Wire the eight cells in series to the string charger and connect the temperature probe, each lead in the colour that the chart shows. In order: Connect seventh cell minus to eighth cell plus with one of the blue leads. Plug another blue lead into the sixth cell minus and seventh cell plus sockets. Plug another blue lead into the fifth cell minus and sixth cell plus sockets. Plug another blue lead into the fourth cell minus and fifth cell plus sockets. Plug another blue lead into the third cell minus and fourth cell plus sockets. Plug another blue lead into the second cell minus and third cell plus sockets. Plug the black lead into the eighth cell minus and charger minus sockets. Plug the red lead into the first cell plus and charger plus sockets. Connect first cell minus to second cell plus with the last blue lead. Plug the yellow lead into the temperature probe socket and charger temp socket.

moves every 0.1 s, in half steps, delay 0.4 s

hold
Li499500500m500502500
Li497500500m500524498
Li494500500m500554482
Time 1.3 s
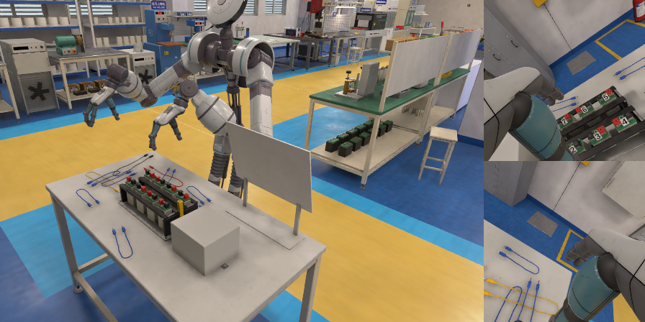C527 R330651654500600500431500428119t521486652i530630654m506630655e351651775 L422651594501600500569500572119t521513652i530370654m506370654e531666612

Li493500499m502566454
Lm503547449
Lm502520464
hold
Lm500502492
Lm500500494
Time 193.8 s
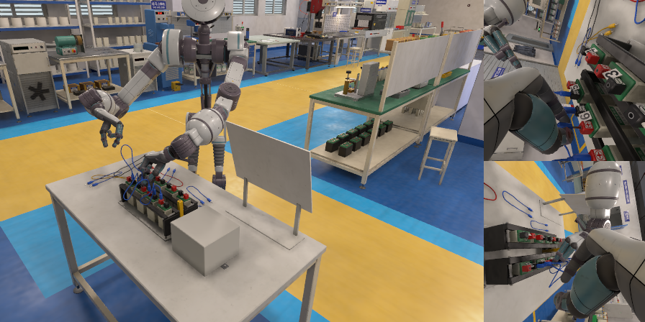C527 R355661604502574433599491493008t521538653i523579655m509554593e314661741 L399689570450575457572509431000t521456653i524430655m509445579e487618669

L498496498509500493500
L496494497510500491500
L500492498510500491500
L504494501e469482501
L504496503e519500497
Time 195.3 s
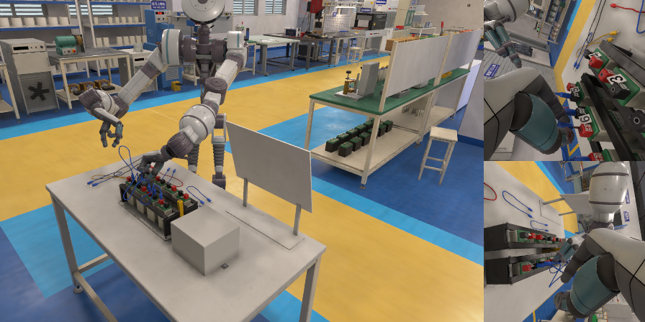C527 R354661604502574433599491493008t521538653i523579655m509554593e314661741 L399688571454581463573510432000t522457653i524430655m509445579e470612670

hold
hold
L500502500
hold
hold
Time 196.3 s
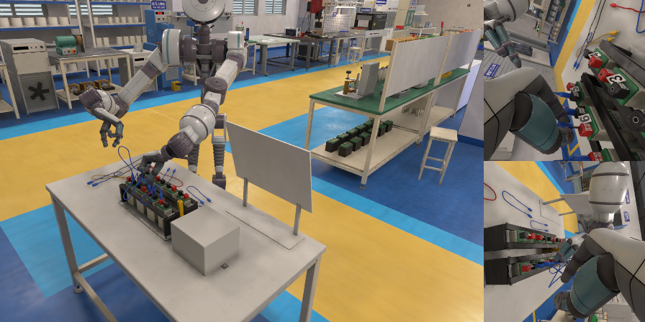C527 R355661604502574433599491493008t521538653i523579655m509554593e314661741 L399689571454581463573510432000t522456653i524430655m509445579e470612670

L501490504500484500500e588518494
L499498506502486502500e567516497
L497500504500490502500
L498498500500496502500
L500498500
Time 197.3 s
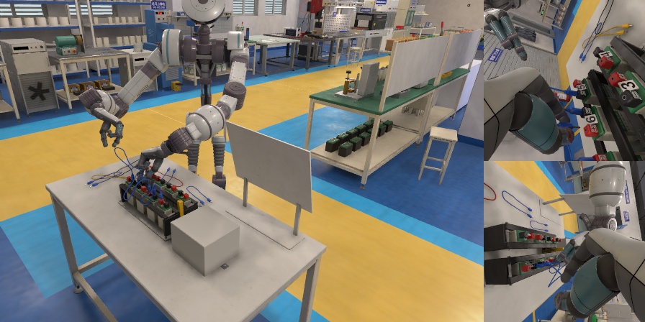C527 R355660604502574433599491493008t521538653i523579655m509554593e314661741 L398685570459581458580510441000t522457653i524430655m509445579e494616668

hold
L502504500498500502500
L506508499497500504500
L508510499497500504500
L506506499495500503500
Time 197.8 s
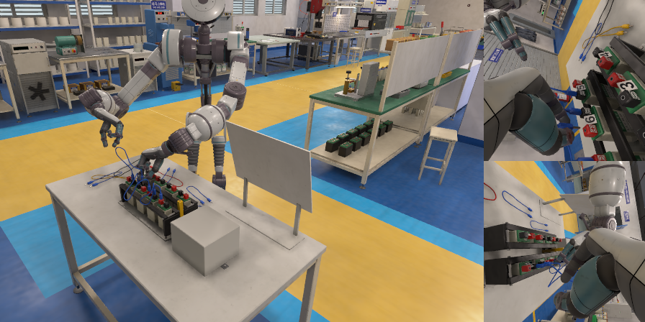C527 R355661604502574433599491493008t521538653i523579655m509554593e314661741 L399686570459581458580510441000t522458653i524431655m509445579e494617668

L502506498
L498508500
L494508499
L494506499
L496506499
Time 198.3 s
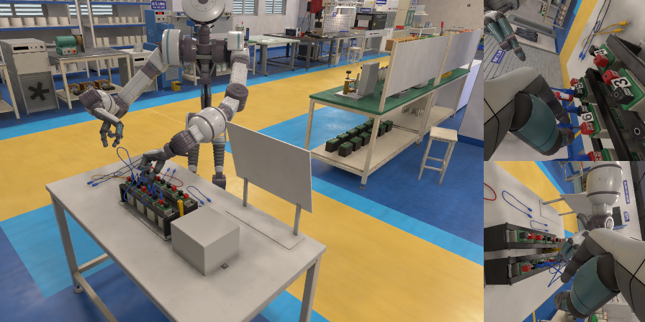C527 R355661604502574433599491493008t521538653i523579655m509554593e314661741 L400687570457579455580510441000t522458653i524431655m509445579e497619669

L500506500
L502508500
L502508500
hold
hold
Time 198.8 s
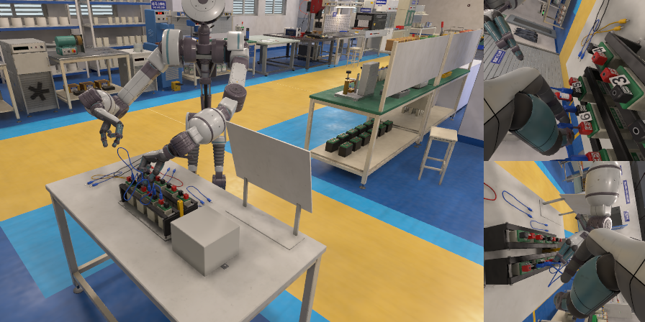C527 R355661604502574433599491493008t521538653i523579655m509554593e314661741 L399689570457579455580510441000t522458653i524431655m509445579e494619669

hold
hold
L502506498502500500500t504480494i504520492m500500501
L504510499t504472490i505529487
L504516499502500502500t504471489
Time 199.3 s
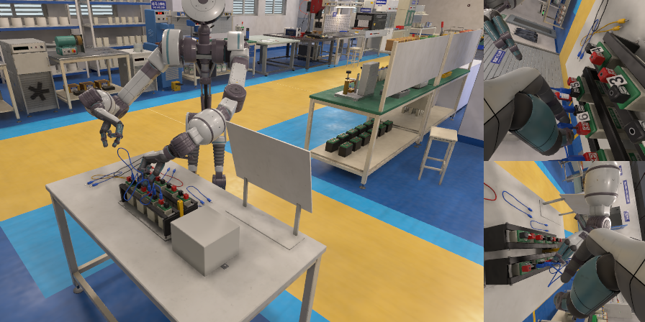C527 R355661604502574433599491493008t521538653i523579655m509554593e314661741 L399690570457578455580510441000t522457652i524431655m509445579e494620670

L505520497t505472489i504530486m500499499
L507522495502500500500
L509526495
L507528493
L507528493
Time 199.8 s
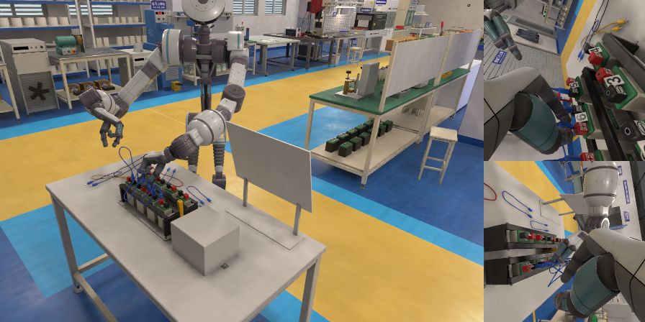C527 R354661604502574433599491493008t521538653i523579655m509554593e314661741 L399691570456578456580512441000t520455652i526430655m509445580e493621670

Lt506474490
hold
hold
L505508497
L502502500t506480493i504524490
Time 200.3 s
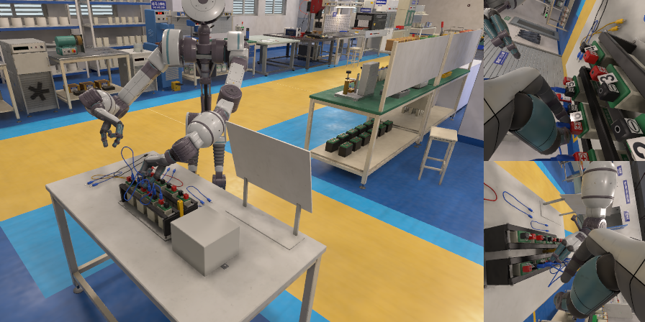C527 R355661605502574433599491493008t521538653i523579655m509554593e314661741 L400694570455578457579513441000t517454652i525430655m509444579e488621670

L502500502t502493498i501508497
Lt499500500i499499500
Lt499500500
Lt501501500i499499500
hold
Lt501503499i499498499
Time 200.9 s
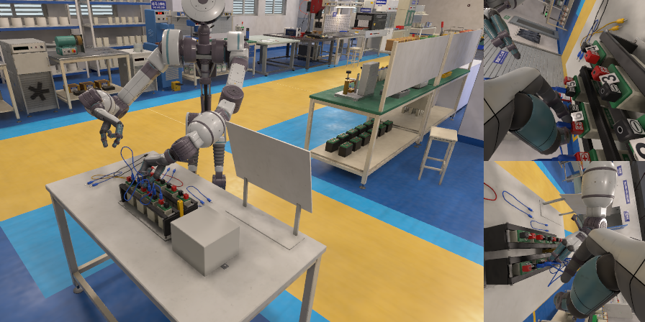C527 R355661604502574433599491493008t521538653i523579655m509554593e314661741 L399693570455579457580513441000t518454652i530430656m509444579e491622670

Lt502507500i498493499m500501504
Lt504508501i498493499m500502508
Lt503505502i497493500m500502509
Lt502500501m500502506
L499498506i498495501m500501504
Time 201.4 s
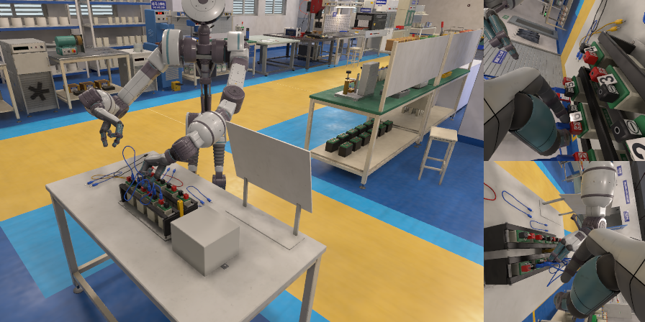C527 R355660604502574433599491493008t521538653i523579655m509554593e314661741 L400694570456579457580512441001t517457652i526427656m509444579e492622670

L503496509t501498500i498495501m500500503
L513492518m500500503
L522486526t501500500i498496500m500499502
L533470532m499499502e593494503
L538454539i500502500e601482502
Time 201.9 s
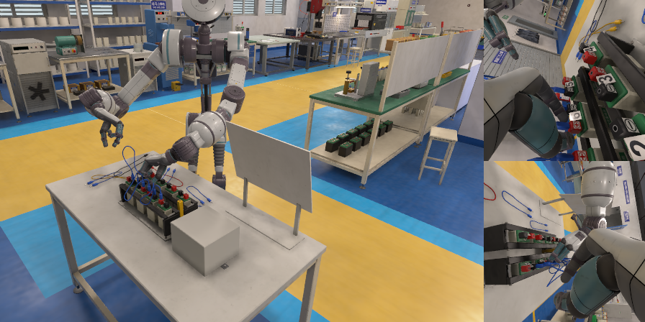C527 R355660604502574433599491493008t521538653i523579655m509554593e314661741 L401694570456579457580512441008t520463653i524423654m509447588e493622670

L537434547i500503500
L528426551
L516420553i500502500
L506426550502502500500e562460502
L500444538e540464501
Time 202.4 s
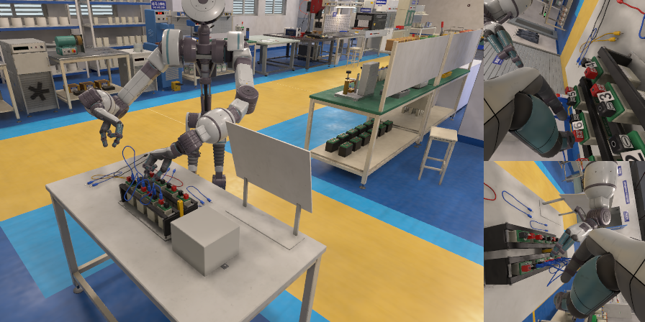C527 R355660604502574433599491493008t521538653i523579655m509554593e314661741 L407687577457579456580512441010t521462653i523418655m508446592e513621671

L498464522
L500484510
hold
hold
hold
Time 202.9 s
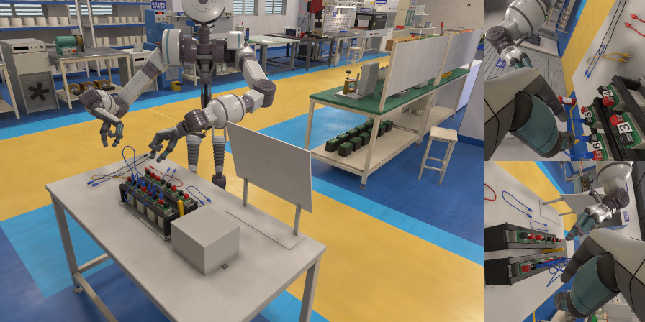C527 R355660604502574433599491493008t521538653i523579655m509554593e314661741 L410669589457579456580512441008t521462653i523421655m508446593e533612672

hold
hold
R502498502 L512498504500496500500
R503496505500502500500 L529494511500492500500
R507490509 L558486520498488498500
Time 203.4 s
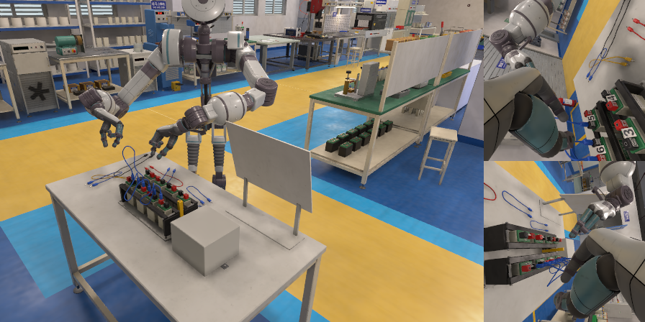C527 R355661604502574433599491493008t521538653i523579655m509554593e314661741 L411666591456579457580512441008t521462653i523421655m508446593e534611672

R512484514502504502500 L579480527498484498500e592470529
R511480518502504502500 L594476532498480498500e605458538
R513480518502504502500 L600478535500478498500e606456546
R511482518502506502500 L600478535500478498500e601456551
R512482516 L598476534498478498500
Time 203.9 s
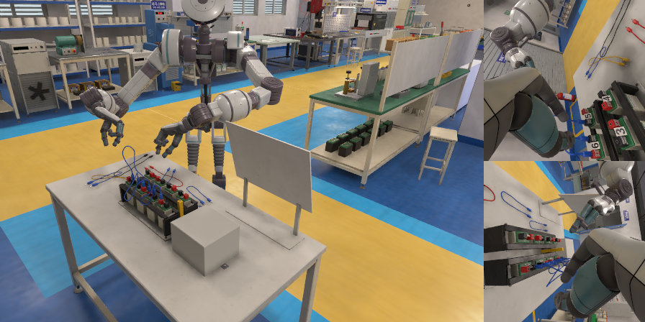C527 R355659605501574433599491492008t521538653i523579655m509554593e314661742 L418664593460579453584511447008t521462653i523421655m508446593e541610675

R510482516502504502500e499502504 L598478534499478496500
R509482518502504502500 L598478534501478496500
R513480518502504502500 L598476532500476498500e579452562
R512480516502506502500 L598476532500476498500e574452565
R512480516502506502500 L598476532498478498500e570456568
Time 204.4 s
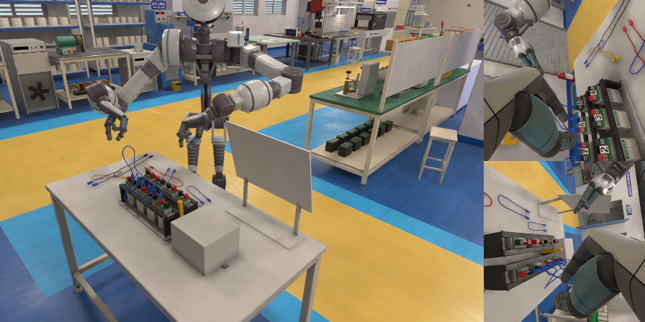C527 R358654610497575434599493487008t521538653i523579655m509554593e312660744 L445658602472579445593508465008t521462653i523421655m508446593e568598687

R512482516502504502500 L598478532499478496500
R512482516502504502500 L598478532501478496500
R513480518502504502500 L598476532501476496500
R511480518502504502500 L598478530499476496500
R512480516502506502500 L598476530499478496500e551484585
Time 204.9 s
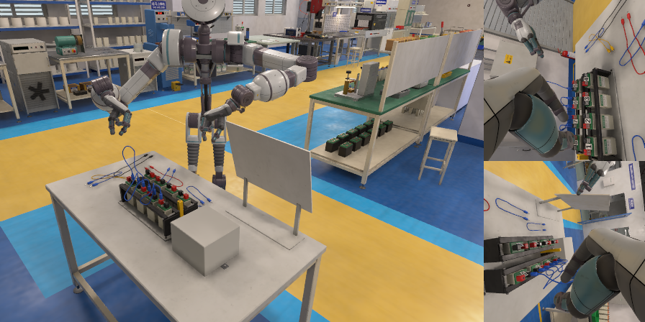C527 R361649614492575435598496483008t521538653i523579655m509554593e311660745 L471652611486578439599506485008t521462653i523421655m508446593e589586704

R512480516 L598476530498478498500e545484586
R512480516500504502500 L598476532498476498500
R511484518502504502500 L598480532501476496500
R511484518502506502500 L598480532501476496500
R510480516502506502500 L595476528499478496500
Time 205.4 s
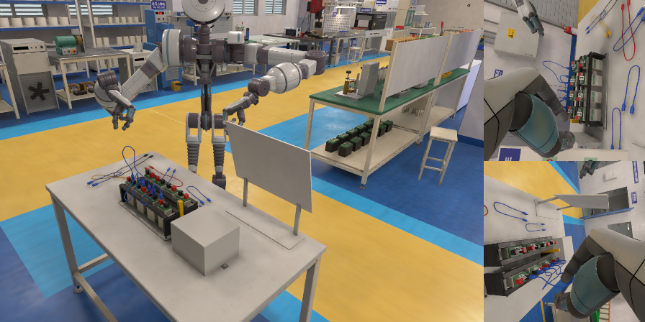C527 R364644619488576436598498478008t521538653i523579655m509554593e310658745 L498645619501578437600503506008t521462653i523421655m508446593e604581725

R510482514 L585480526498480498500
R509486510502502500500 L564484519500484498500
R505492507 L540490513500490498500
L517496505
hold
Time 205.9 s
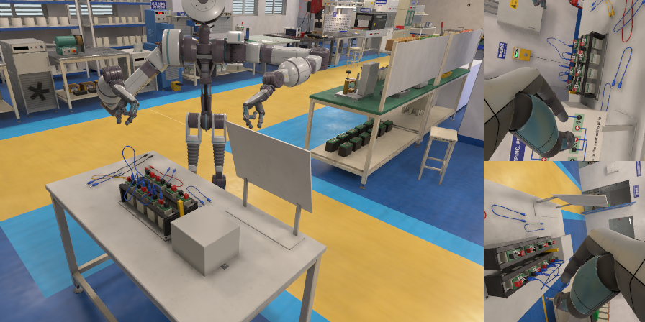C527 R366639624484576437597500474008t521538653i523579655m509554593e309657745 L524639627516577438597501526008t521462653i523421655m508446593e613579749

L500500498
hold
hold
B499498494
B497493482
